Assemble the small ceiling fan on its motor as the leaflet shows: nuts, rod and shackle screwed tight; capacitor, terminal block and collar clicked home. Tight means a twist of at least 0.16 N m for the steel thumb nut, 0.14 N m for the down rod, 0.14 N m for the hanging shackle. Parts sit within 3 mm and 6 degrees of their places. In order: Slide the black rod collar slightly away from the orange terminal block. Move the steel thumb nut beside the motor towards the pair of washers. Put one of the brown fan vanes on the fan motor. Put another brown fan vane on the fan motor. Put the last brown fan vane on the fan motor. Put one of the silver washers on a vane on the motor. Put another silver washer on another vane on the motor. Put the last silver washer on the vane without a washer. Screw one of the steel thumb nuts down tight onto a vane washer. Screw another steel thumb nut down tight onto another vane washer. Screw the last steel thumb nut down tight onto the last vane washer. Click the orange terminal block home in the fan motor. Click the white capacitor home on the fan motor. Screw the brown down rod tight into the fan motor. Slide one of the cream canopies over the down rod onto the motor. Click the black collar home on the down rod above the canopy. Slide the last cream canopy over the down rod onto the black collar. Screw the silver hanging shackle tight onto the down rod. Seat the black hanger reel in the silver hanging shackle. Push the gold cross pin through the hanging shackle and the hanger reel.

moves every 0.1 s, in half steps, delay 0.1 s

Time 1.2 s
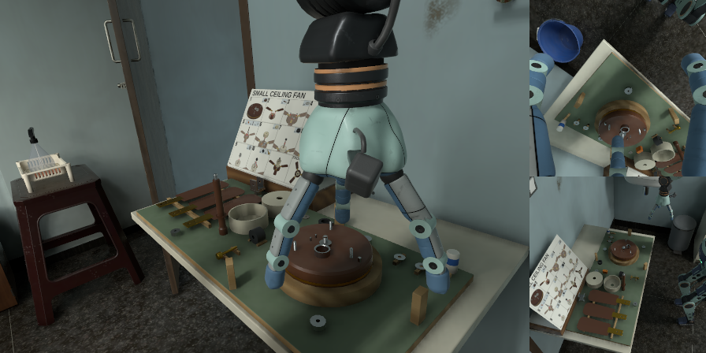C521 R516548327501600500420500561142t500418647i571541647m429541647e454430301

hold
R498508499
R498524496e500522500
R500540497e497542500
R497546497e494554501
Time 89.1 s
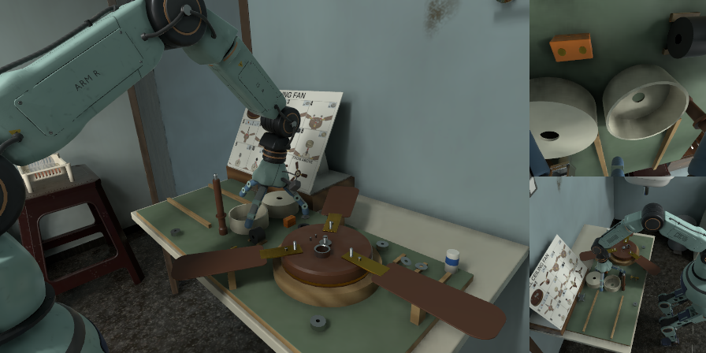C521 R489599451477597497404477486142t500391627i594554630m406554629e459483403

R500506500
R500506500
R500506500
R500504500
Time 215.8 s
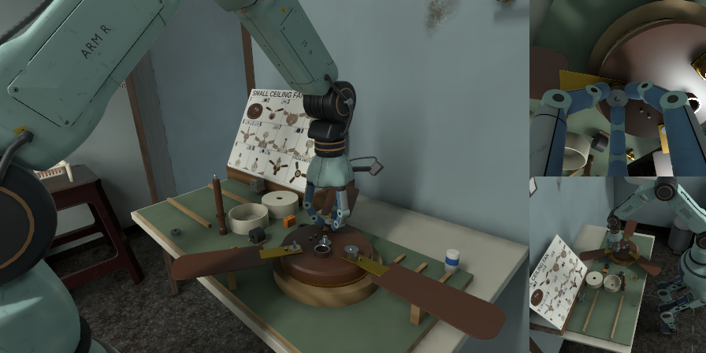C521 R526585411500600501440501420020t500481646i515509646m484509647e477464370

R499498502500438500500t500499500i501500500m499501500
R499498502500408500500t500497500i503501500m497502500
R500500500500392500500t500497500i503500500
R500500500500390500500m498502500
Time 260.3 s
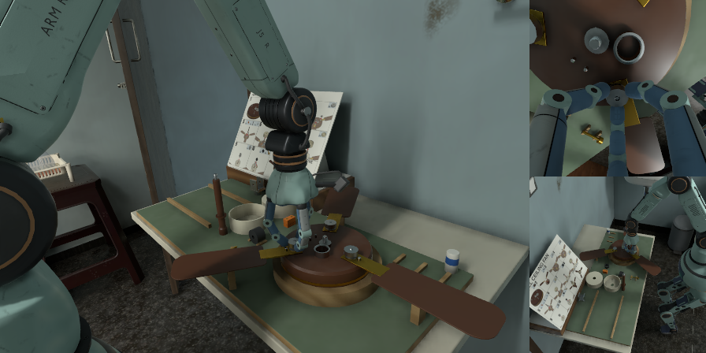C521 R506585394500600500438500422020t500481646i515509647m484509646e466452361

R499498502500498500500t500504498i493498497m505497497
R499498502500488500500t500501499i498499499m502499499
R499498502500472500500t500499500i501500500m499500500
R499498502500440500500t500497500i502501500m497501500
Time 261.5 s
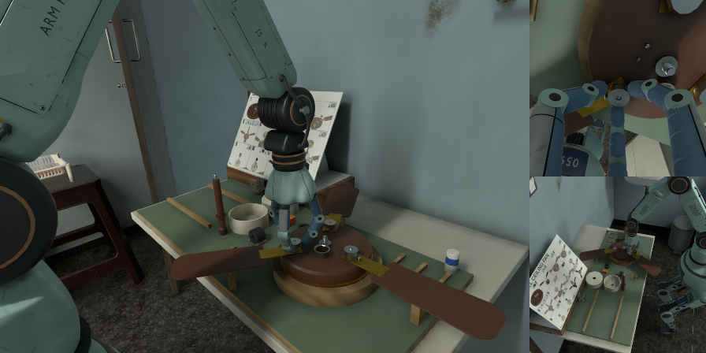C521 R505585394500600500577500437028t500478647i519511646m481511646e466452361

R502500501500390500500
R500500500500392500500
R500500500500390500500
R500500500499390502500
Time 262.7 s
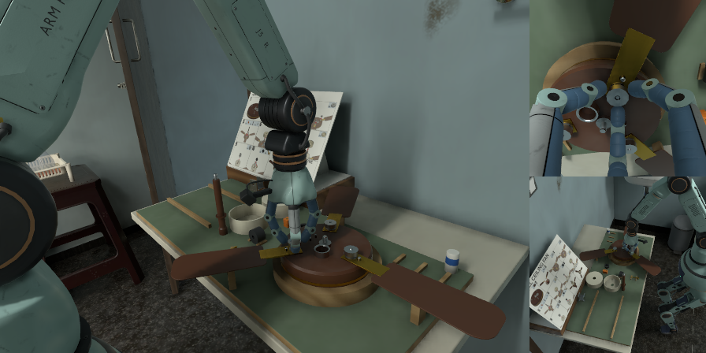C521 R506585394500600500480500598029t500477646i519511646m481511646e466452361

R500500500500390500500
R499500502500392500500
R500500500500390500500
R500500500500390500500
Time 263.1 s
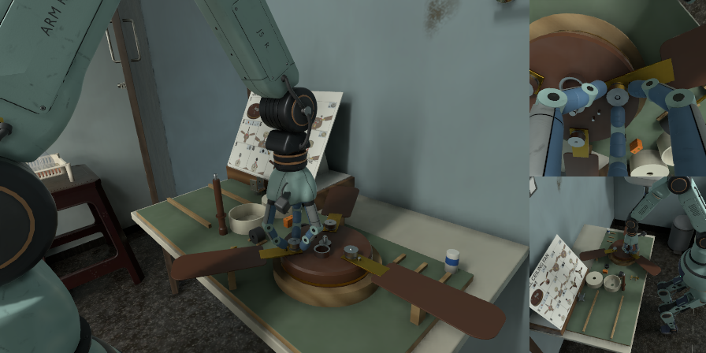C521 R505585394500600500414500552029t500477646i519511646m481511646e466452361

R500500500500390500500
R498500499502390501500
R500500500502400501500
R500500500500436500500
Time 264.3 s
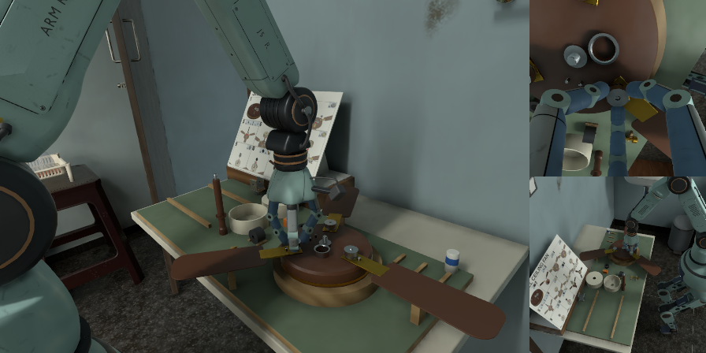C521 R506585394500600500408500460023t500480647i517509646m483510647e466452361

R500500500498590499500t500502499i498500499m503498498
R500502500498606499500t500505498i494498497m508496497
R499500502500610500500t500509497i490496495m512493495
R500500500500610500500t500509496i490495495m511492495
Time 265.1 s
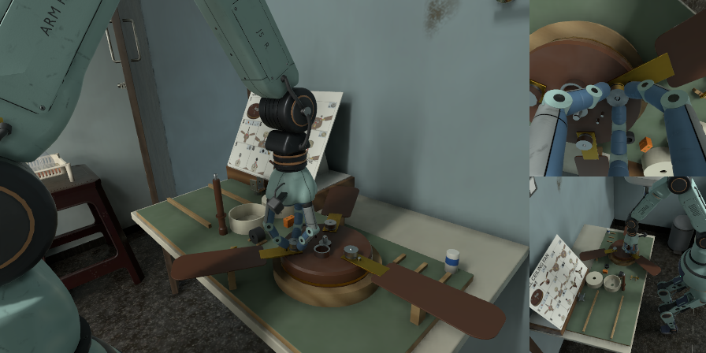C521 R505585394500600500452500588020t500482646i516508646m485511646e466452361

R500500500500610500500
R500500500500610500500
R501500498500610500500
R501498498500610500500
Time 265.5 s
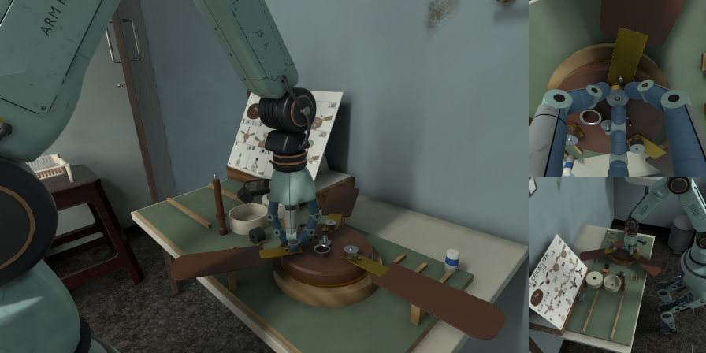C521 R505585394500600500532500595020t500482646i516508646m485510647e466452361

R500500500500608500500m509490494
R500500500498610499500
R500498500498610499500
R500500500500610500500
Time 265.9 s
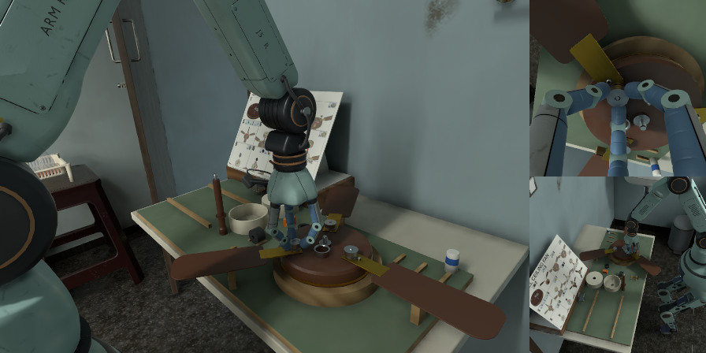C521 R506585394500600500591500541020t500482646i516508646m485510646e466452361

R500500497500610500500
R500498497500610500500
R498498499500610500500m508490495
R498500499498610499500
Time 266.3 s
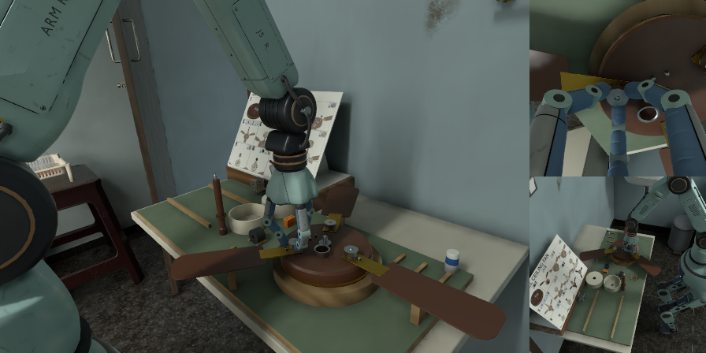C521 R506585394500600500592500461020t500482647i516508646m485510646e466452361

R498500499498610499500
R498498499500608500500
R498498499500610500500
R498500499498610499500
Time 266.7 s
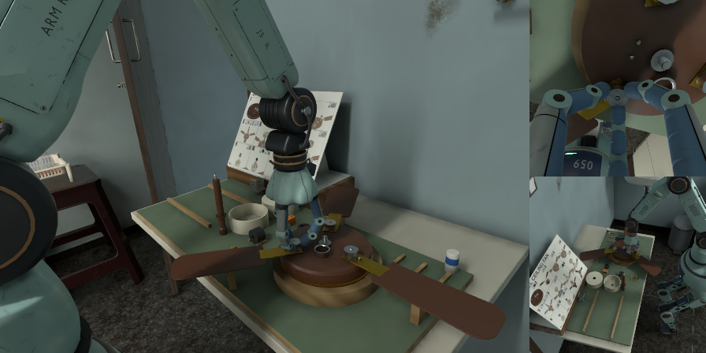C521 R506585394500600500524500403020t500481647i516508646m485510646e466452361

R500498500498610499500
R499498502498610499500
R500498500500602500500
R500498500500564500500
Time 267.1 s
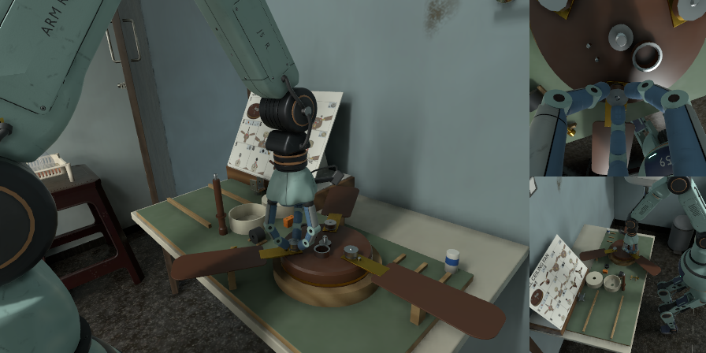C521 R506585394500600500454499411020t500481647i516508646m485510646e466452361

R499498502500524500500
hold
Rt500508496i491497496m507490495
R500498500500498500500t500507497i493498497m506493496
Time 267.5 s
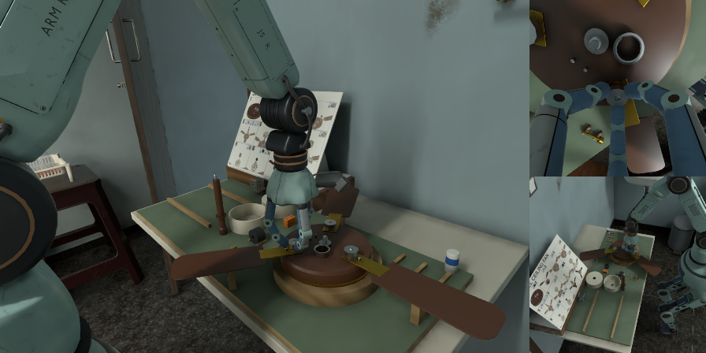C521 R506585394499600500438500422020t500481647i515508646m484509647e466452361

R500498500500488500500t500502499i498499499m502497499
R499500502500472500500t500499500i501500500m499501500
R499500502500440500500t500497500i503501500m498502500
R499498502500408500500t500497500m498502500
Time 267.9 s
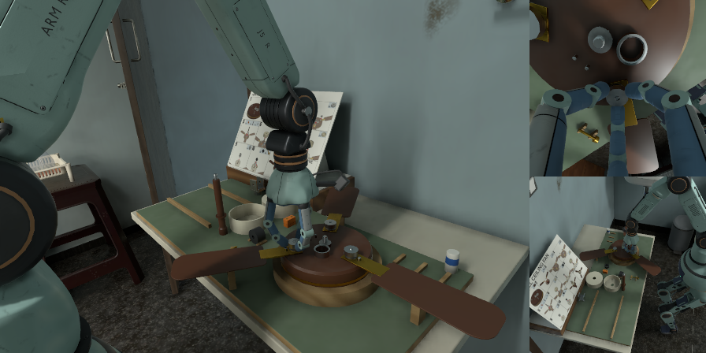C521 R506585394500600500451500413023t500480647i516510646m483510647e466452361

R500500500500394500500
R500500500502392501500
R500500500502392501500
R500500500500392500500
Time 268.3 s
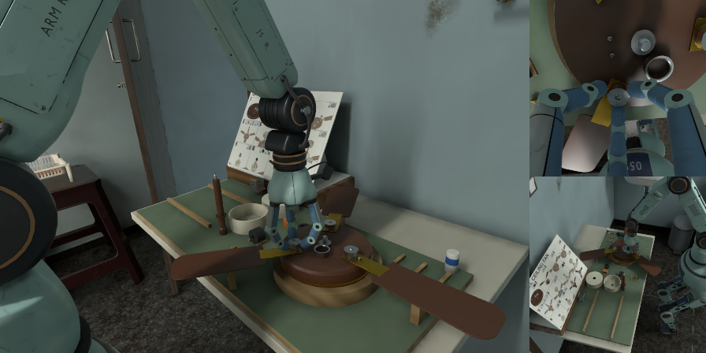C521 R505585394500600500527500404027t500477647i518510646m481511647e466452361

R500500500500392500500m499500500
R500500500502390501500i501501501
R501500498502390501500
R501500498500392500500
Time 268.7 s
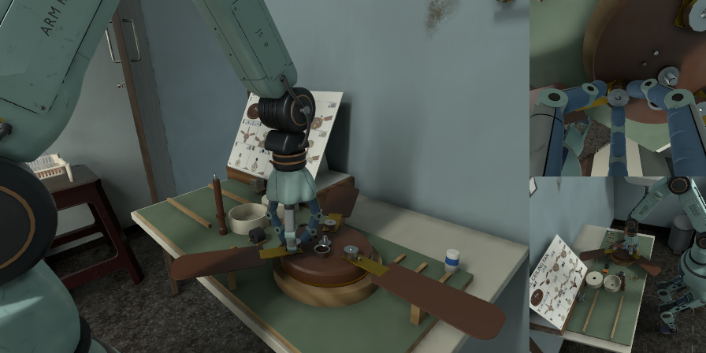C521 R505585394500600500589500454028t500477647i519510646m481511647e466452361

R500500500500392500500
R499500502502392501500
R500500500502390501500
R500500500500390500500
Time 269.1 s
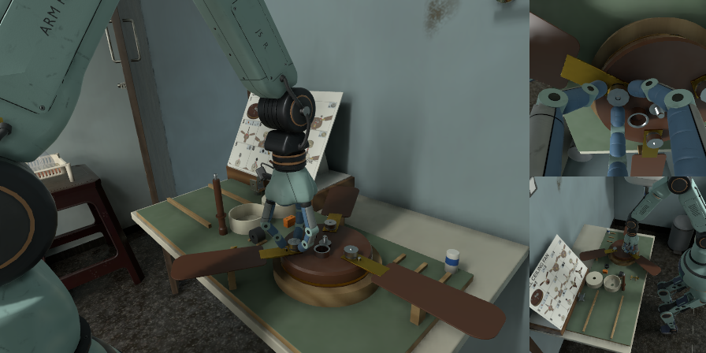C521 R505585394500600501594500533029t500477647i519511647m481511647e466452361

R500500500500390500500
R500500500500392500500
R500500500500390500500
R500500500499392502500
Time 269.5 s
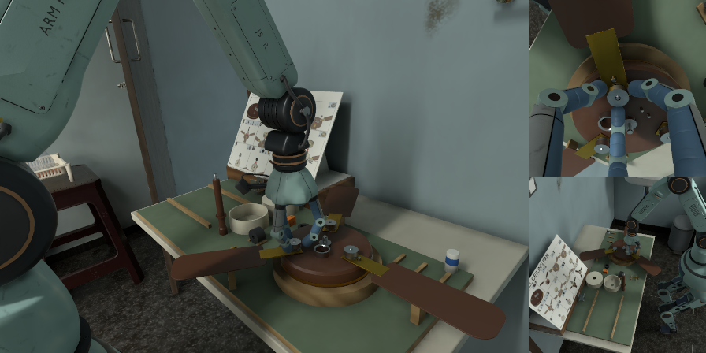C521 R505585394500600501540499592029t500477647i519511647m481511647e466452361

R500500500499390502500
R500500500502390501500
R500500500502390501500
R500500500500392500500
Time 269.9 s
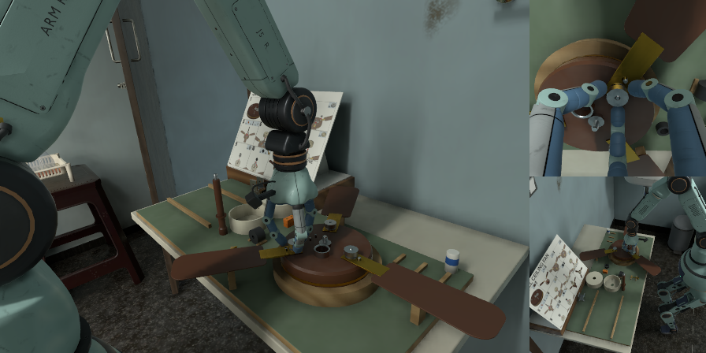C521 R505585394500600501461499592029t500477647i519511647m481511647e466452361

R500500500500390500500
R500500500500392500500
R500500500500390500500
R500500500502392501500
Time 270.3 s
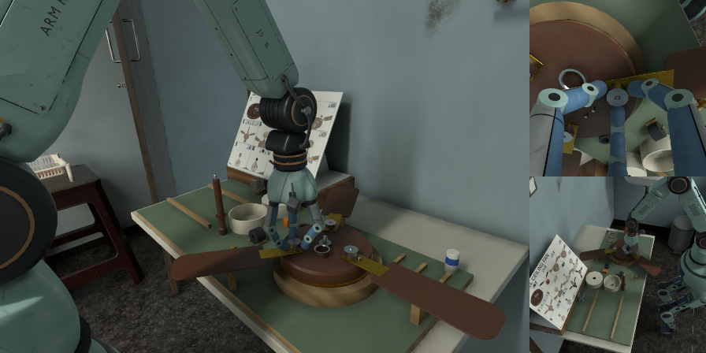C521 R506585394500600500406500534029t500477647i519511647m481511647e466452361

R500500500502390501500
R500500500500398500500
R500500500500436500500
R500500500500476500500
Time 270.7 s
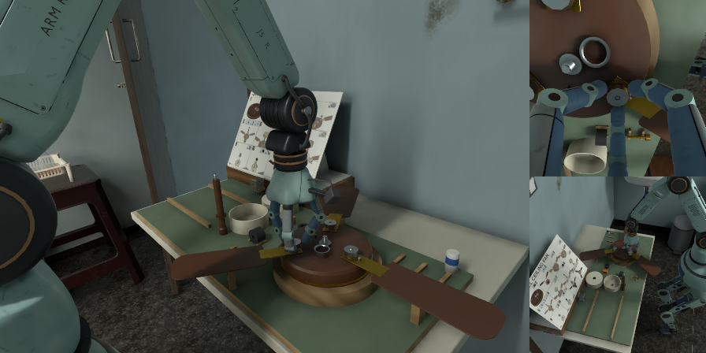C521 R506585394500600500409500458029t500477647i519511647m481511647e466452361

hold
hold
R500500500500504500500t500505500i495498500m505497500
R500500500500506500500
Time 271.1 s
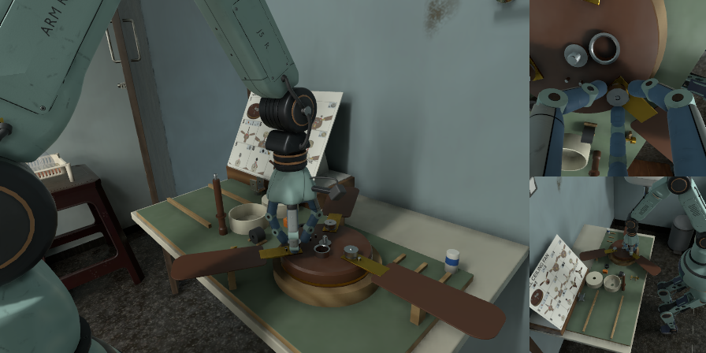C521 R506585394500600500410500457027t500478647i519511647m481511647e466452361

R500500500500508500500t500505500i495497500m505497500
R500500500500518500500t500501499i498499499m502499499
R500500500500554500500t500504498i494497497m506496497
R500500500500590500500t500508496i490495494m509494494
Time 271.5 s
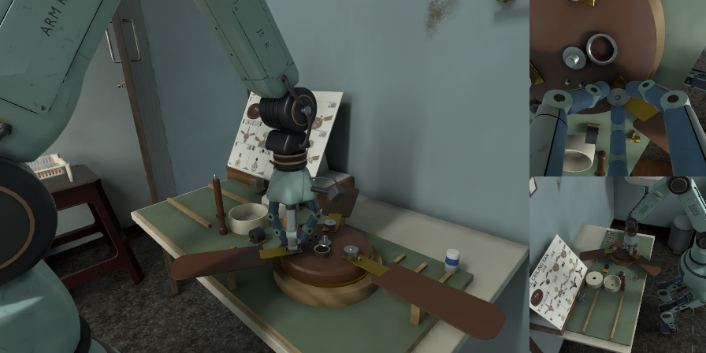C521 R506585394500600500405500469022t500480647i517509647m484510647e466452361

R500500500498606499500t500510496i488494494m511492494
R500500500498610499500
R500500500500608500500m510491494
R500500500500610500500
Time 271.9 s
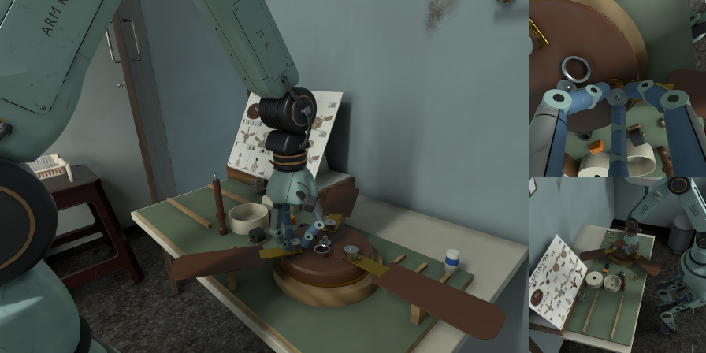C521 R505585394500600500411500545020t500481646i516508646m485510646e466452361

R500500500500610500500
R500500500498610499500
R500498500498610499500
R500500500500610500500
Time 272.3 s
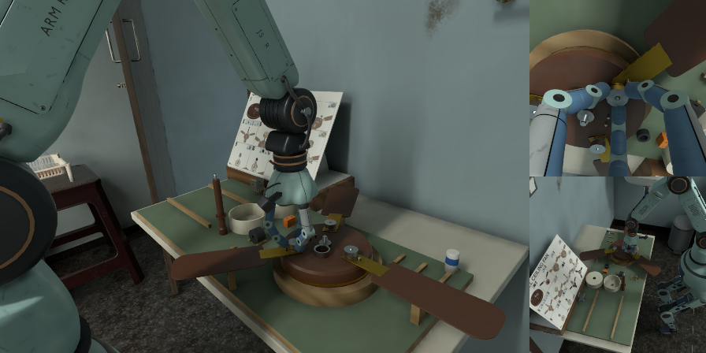C521 R505585394500600500472500596020t500482646i515508646m485510646e466452361

R500500500500610500500
R500498500500612500500i489496495m509490494
R500500500500610500500
R498500499500610500500
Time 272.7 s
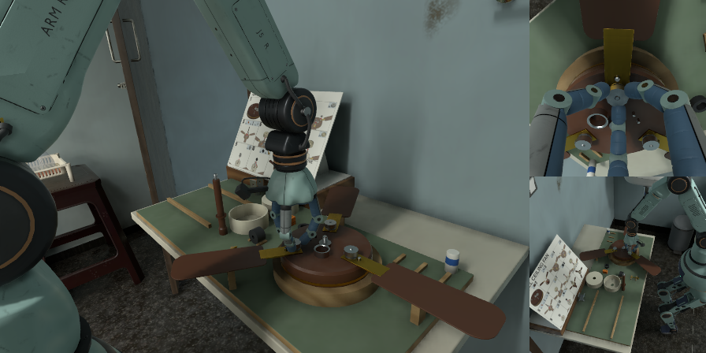C521 R506585394500600500552500586020t500481646i515509646m485510646e466452361

R498500499498608499500
R500500500498608499500
R500498500500610500500
R498500499500610500500
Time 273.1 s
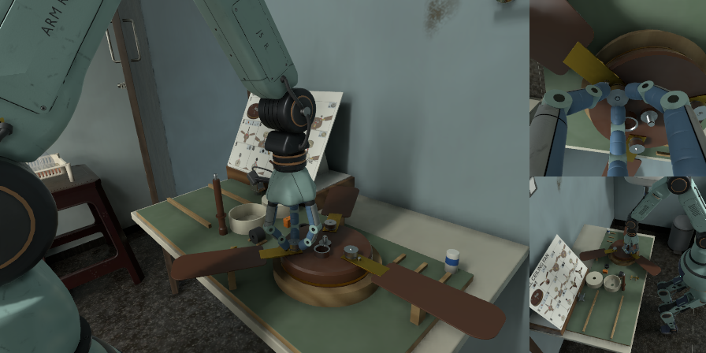C521 R506585394500600500598500521020t500482646i515509646m484509646e466452361

R498500499500610500500
R498500499498610499500
R498500499498610499500
R498498499500610500500
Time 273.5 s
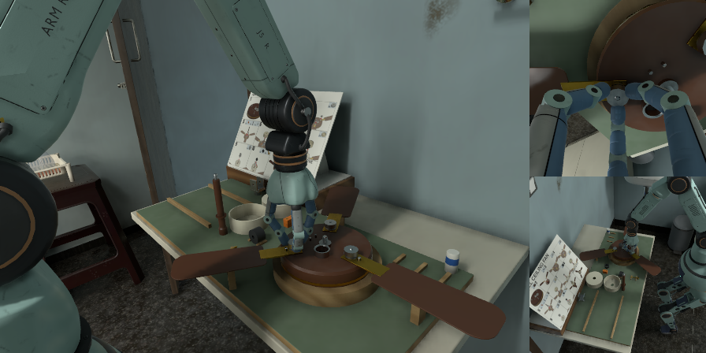C521 R506585394500600500575500434020t500482646i515509646m484509646e466452361

R498500499500610500500
R498500499498610499500
R498498499498608499500
R497500500498610499500
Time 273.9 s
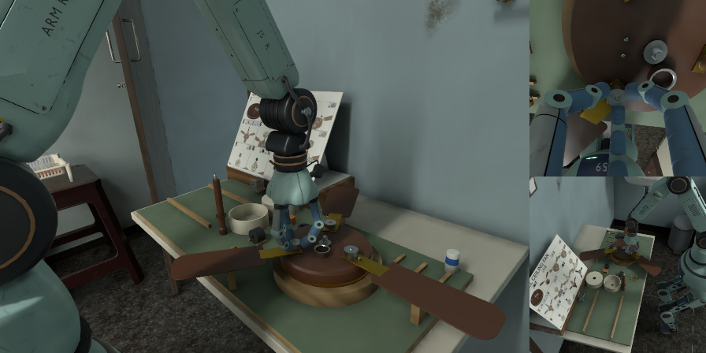C521 R506585394500600500503500400020t500481647i515509646m484509646e466452361

R497500500500610500500
R500498500500602500500
R500498500498564499500
R499500502498522499500
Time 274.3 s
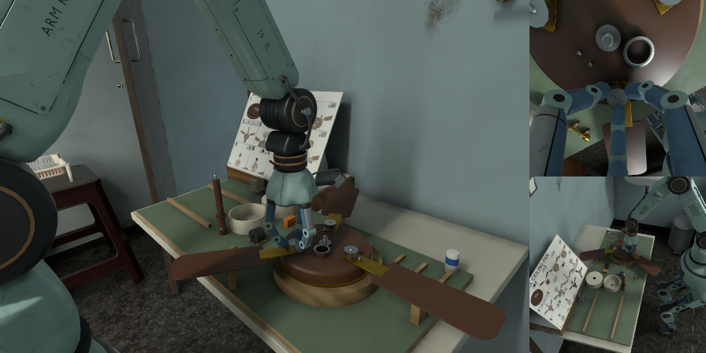C521 R506585394500600500441500419020t500481647i515509646m484509646e466452361

hold
Rt500508496i491495496m508491495
R500498500500498500500t500507497i493496497m506493496
R500498500500488500500t500502499i498499499m502498499
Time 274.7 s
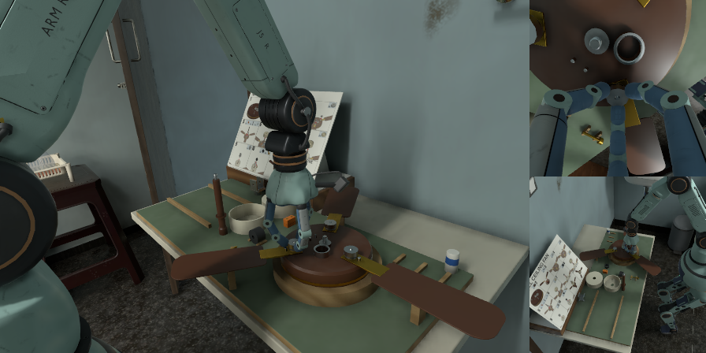C521 R506585394500600499438500421020t500481646i515509646m484509646e466452362

R500500500502472501500t500499500i501501500m499501500
R500500500502440501500t500497500i503502500m498502500
R500500500500410500500t500497500m498502500
R499500502500394500500
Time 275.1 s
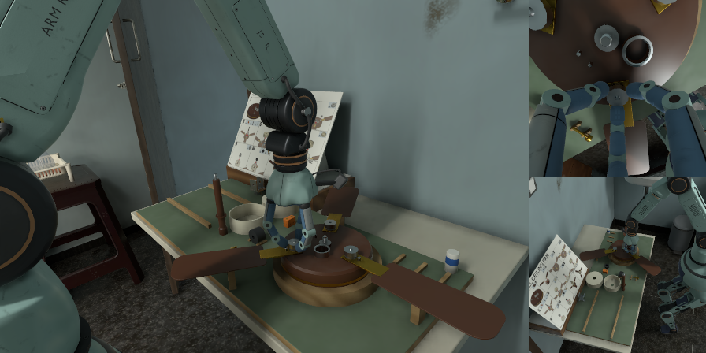C521 R506585394500600500467500406025t500479647i517511647m482510646e466452361

R500500500500390500500
R500500500502392501500i501500500m499500500
R500500500502390501500i501500500m499500500
R500500500500392500500i501500500
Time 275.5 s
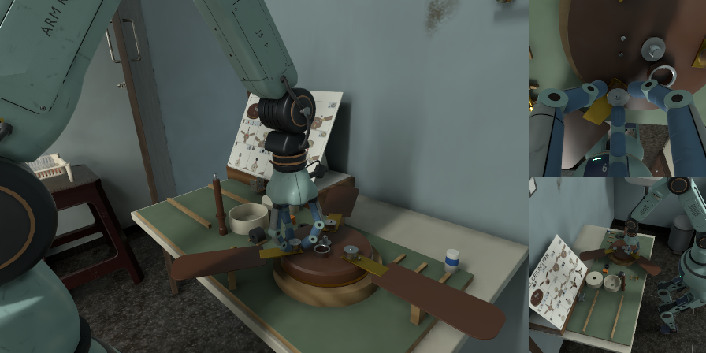C521 R505585394500600500546500411028t500477647i518511647m481511647e466452361

R500500500500390500500i501500500
R500500500500390500500
R501500498502390501500
R500500500502392501500
